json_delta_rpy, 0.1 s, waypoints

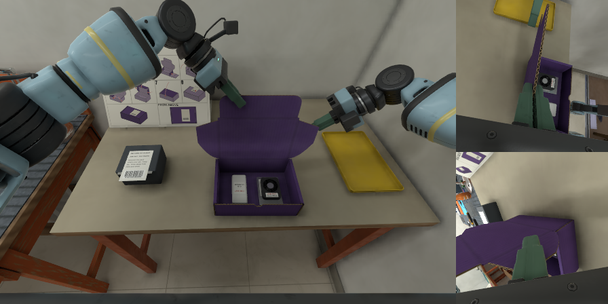R 598 -240 168, 0 75 -66, 0 -66 -75, 0. L 589 -29 270, -8 -65 -76, -99 0 11, 2. Base. Head 0 49. Camera 171 0 553, 66 0 -75, 0 -100 0

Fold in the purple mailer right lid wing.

{"right": {"position": {"x": -17.4, "y": -0.4, "z": 2.5}, "rotation": {"roll": -0.2, "pitch": -0.2, "yaw": 0.2}}, "left": {"position": {"x": 0.0, "y": 0.0, "z": -3.0}, "rotation": {"roll": 0.0, "pitch": -0.4, "yaw": -0.1}, "grip": 0.00}, "base": {"forward": -0.2, "left": -0.1, "turn_left": 0.0}}
